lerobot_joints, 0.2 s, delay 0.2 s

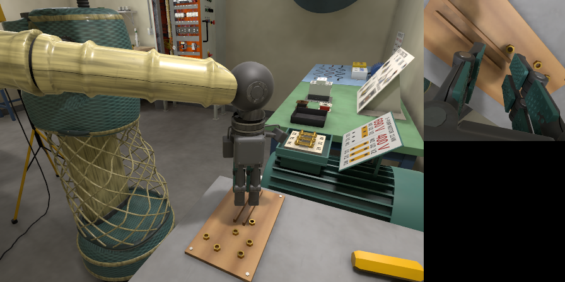R joints 104 47 69 87 100 80 11, 843 -325 81, 1 0 -100, 44 -90 1, 34. Torso joints 581. Base. Camera 978 -737 420, -41 79 -44, 89 45 -3
{"j1.pos": 104.4, "j2.pos": 47.1, "j3.pos": 68.7, "j4.pos": 86.8, "j5.pos": 100.0, "j6.pos": 80.0, "j7.pos": 10.7, "grip.pos": 31, "t1.pos": 580.8, "forward.pos": 0.0, "left.pos": 0.0, "turn_left.pos": 0.0}

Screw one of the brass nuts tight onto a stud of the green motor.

{"j1.pos": 104.4, "j2.pos": 53.1, "j3.pos": 67.2, "j4.pos": 86.2, "j5.pos": 99.2, "j6.pos": 79.6, "j7.pos": -2.0, "grip.pos": 31, "t1.pos": 580.7, "forward.pos": 0.0, "left.pos": 0.0, "turn_left.pos": 0.0}
